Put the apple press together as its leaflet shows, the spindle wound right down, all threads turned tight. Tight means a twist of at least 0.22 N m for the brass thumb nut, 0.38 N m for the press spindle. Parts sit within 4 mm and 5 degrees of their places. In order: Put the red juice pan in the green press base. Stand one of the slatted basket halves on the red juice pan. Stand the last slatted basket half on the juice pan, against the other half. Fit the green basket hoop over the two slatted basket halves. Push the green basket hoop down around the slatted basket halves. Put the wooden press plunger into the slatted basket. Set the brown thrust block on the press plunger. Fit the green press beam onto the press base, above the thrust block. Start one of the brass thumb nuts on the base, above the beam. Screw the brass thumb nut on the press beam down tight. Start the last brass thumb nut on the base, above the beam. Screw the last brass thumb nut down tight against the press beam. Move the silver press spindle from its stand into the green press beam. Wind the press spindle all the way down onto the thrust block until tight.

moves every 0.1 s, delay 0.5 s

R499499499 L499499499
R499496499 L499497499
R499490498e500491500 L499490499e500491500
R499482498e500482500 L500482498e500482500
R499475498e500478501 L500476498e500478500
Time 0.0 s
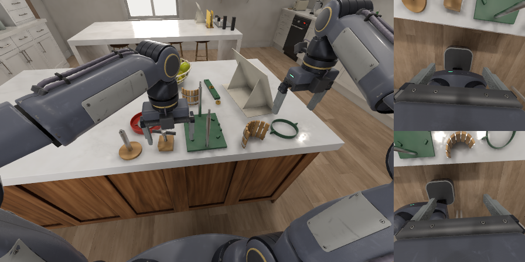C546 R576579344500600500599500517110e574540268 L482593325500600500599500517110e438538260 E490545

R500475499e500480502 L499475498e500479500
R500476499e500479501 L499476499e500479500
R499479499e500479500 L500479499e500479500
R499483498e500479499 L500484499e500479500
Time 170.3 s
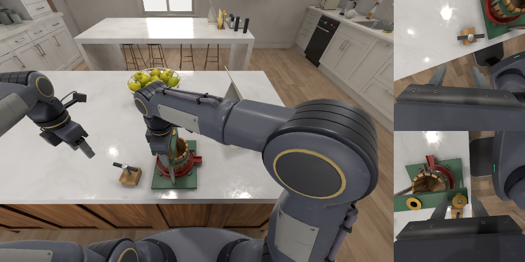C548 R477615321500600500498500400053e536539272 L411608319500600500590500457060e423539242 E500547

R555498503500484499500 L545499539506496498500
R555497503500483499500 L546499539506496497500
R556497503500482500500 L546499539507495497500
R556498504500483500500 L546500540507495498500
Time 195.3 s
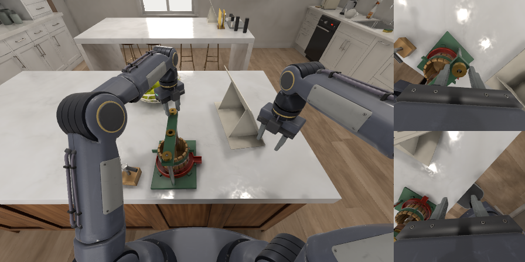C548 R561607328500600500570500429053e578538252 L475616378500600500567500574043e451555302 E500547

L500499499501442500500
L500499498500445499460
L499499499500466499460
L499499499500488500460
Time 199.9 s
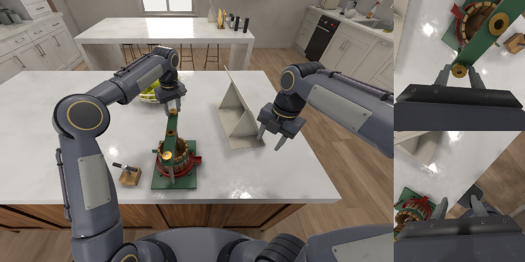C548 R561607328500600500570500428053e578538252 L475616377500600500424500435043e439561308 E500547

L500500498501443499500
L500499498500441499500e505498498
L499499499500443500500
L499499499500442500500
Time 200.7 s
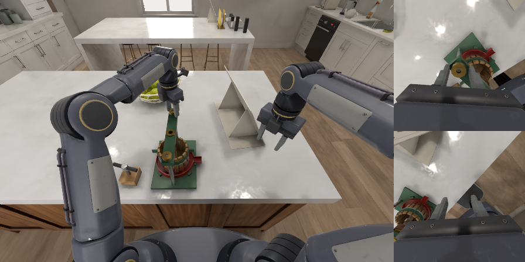C548 R561607328500600500570500429053e578538252 L475616377500600501577500436043e445557304 E500547

L499499498500441500500
L499499499500441500500
L500500499500442500500
L500500499500443499500
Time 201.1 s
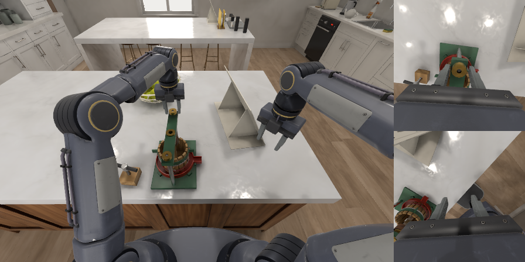C548 R561607328500600500570500429053e578538252 L475616378500600500598500517043e449555303 E500547

L500499499501442499500
L499499499500442500500
L499499498500443500500
L499500499500445500460
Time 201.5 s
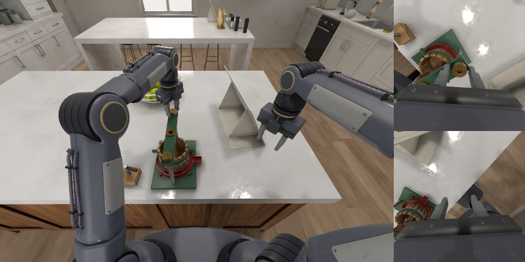C548 R561607328500600500570500429053e578538252 L475616378500600500549500587043e453554302 E500547

L500499499500466500460
L500499499500488500460
hold
L499500498501500500463
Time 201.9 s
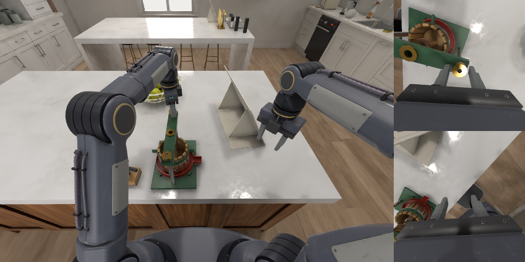C548 R561607328500600500570500429053e578538252 L475616378500600500466500594043e458554301 E500547

hold
L500499498500501500500
hold
hold
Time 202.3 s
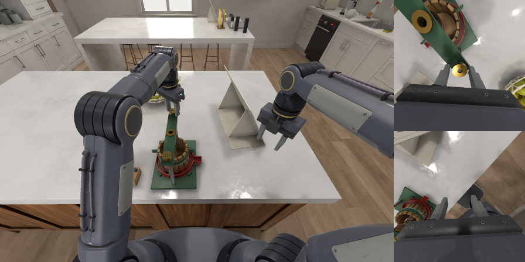C548 R561607328500600500570500429053e578538252 L475616378500600500423500564037e461554300 E500547

L500500498500525500500
L500500498500550500500
L500500498500560500500
L499500498500560501500
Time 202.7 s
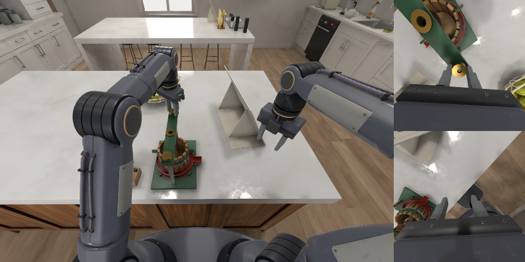C548 R561607328500600500570500428053e578538252 L475616378500600501423500564032e461553300 E500547

L499500498500560501500
L499500498500559500500
L499500498500560500500
L500500499500559500500
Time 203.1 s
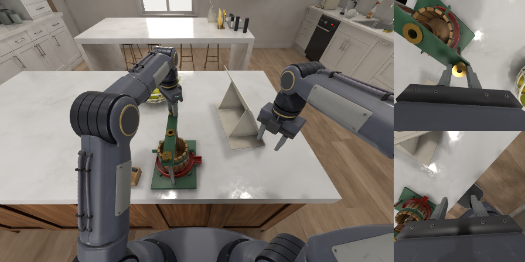C548 R561607328500600500570500429053e578538252 L475616378500600501451499587032e459553300 E500547

L500500499500561501500
L500500499500559501500
L500500499500559501500
L500500499500560501500e488505506
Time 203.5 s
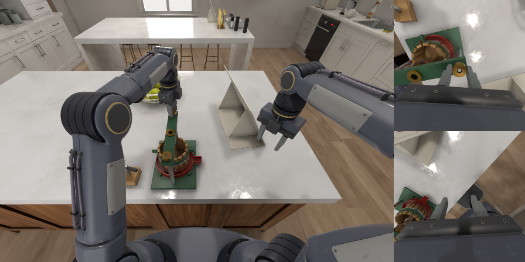C548 R561607328500600500570500429053e578538252 L475616377500600501538499593032e454554301 E500547

L500500499500560501500
L500500499500560501500
L500500499500561501500
L500500499500561501500
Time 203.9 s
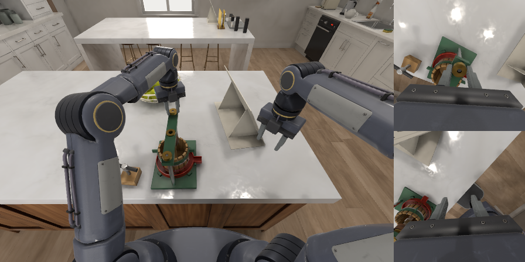C548 R561607328500600500570500429053e578538252 L475616378500600501596500529032e450555303 E500547

L500500499500559500500
L501500499500558500500
L501500498500559500500
L501500498500559500500
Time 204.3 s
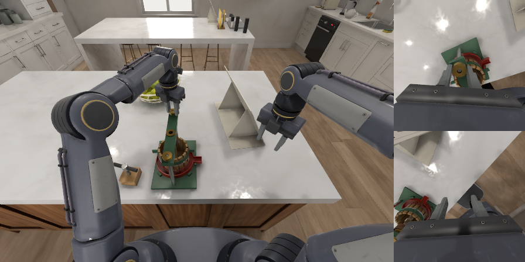C548 R561607328500600500570500429053e578538252 L475616378500600500583500444032e445557305 E500547

L501500498500559500500
L501500498500559500500
L501499498500560500500
L500499498500555500511
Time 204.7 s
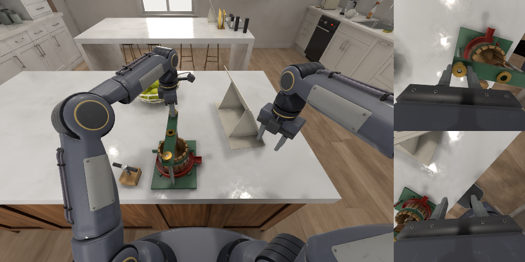C548 R561607328500600500570500429053e578538252 L475616378500600500506500400032e442559306 E500547

L500499498500534500500
L500499498500513500500
hold
hold
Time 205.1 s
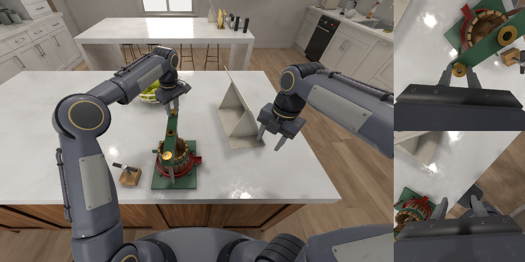C548 R561607328500600500570500428053e578538252 L475616378500600500426500433032e439561308 E500547

hold
L500500499500477500500
L500500498500455500500
L500499498500447500500
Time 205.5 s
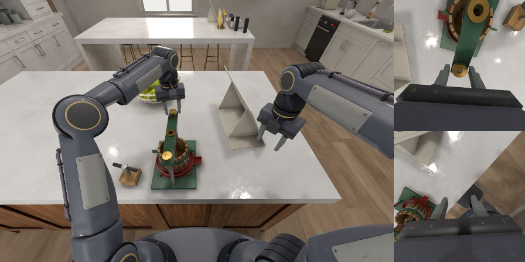C548 R561607328500600500570500429053e578538252 L475616377500600500402500480043e437562309 E500547

L500499499501446500500
L499499499501446500500
L500499499500445499500e505499499
L500499499500446499500
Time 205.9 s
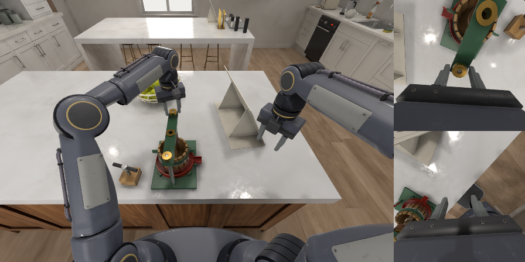C548 R561607328500600500570500428053e578538252 L475617378500600500409500458043e438562308 E500547

L500499499500447500500
L499499499500447500500
L499499499500445500500
L500499498500446500500
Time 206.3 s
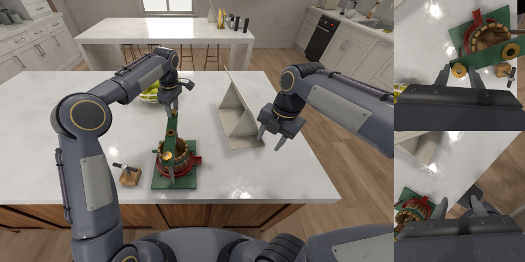C548 R561607328500600500570500428053e578538252 L475616377500600501468501405043e440559307 E500547

L500499498500447499500
L499500499500447499500
L499500499500446500500
L500499499500446500500
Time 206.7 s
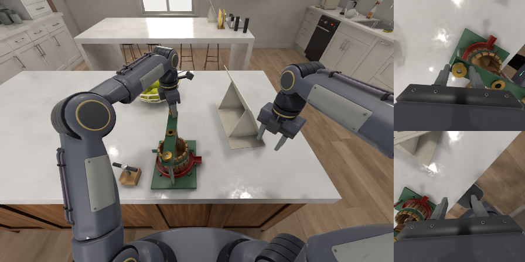C548 R561607328500600500570500429053e578538252 L475616378500600501548501412043e443558305 E500547

L500499499500447500500
L499499499500447500500
L500499498500450499460
L500499498500469499460
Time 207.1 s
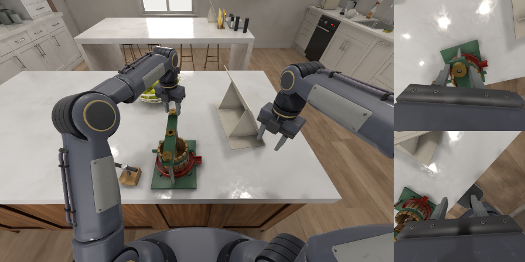C548 R561607328500600500570500429053e578538252 L475616378500600500597500474043e446556304 E500547

L499500499500490500460
hold
hold
L500499499501500500467
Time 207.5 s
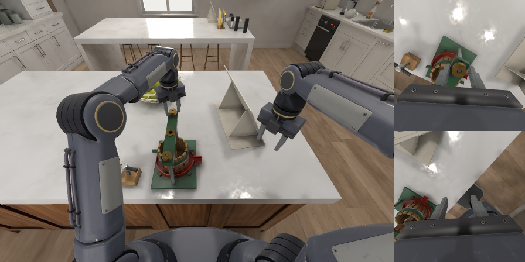C548 R561607328500600500570500429053e578538252 L475616378500600500585500552043e451555303 E500547

hold
hold
hold
hold
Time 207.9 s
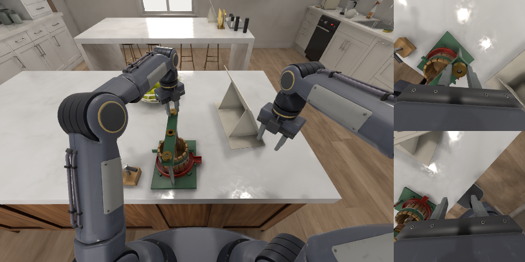C548 R561607328500600500570500429053e578538252 L475616378500600500575500566033e452555302 E500547

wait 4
L501499499500524500500
L501499499500547500500
L501499499500556500500
L500499499500557500500
L501499499500558500500
L501499499500556500500
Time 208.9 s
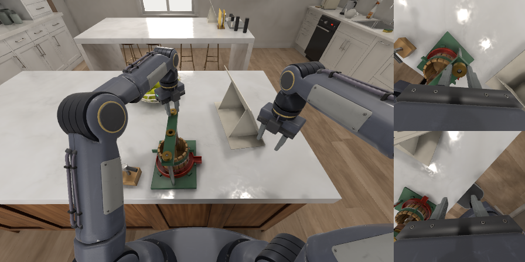C548 R561607328500600500570500429053e578538252 L475616378500600501575500567033e452555302 E500547

L501499499500557500500
L501499499500557500500
L501499499500556500500
L501499499500556500500e490506505
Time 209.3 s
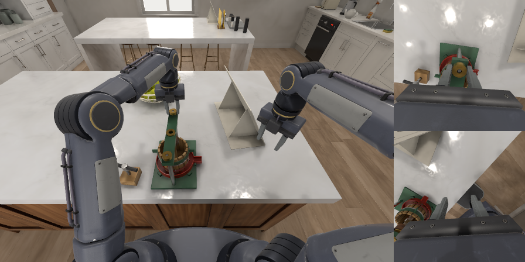C548 R561607328500600500570500429053e578538252 L475616378500600500600500496032e448556303 E500547

L501499499500557500500
L501499498500556500500
L501499498500557500500
L501499498500557500500
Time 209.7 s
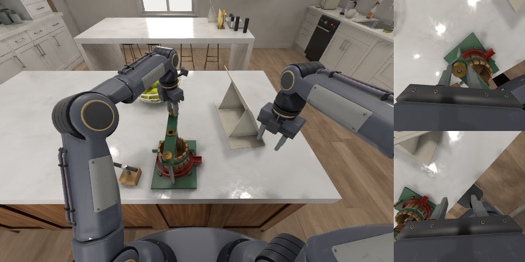C548 R561607328500600500570500429053e578538252 L475616378500600500563500423032e445557305 E500547

L501499498500556500500
L501499498500556500500
L501499498500547500500
L501499498500538500500
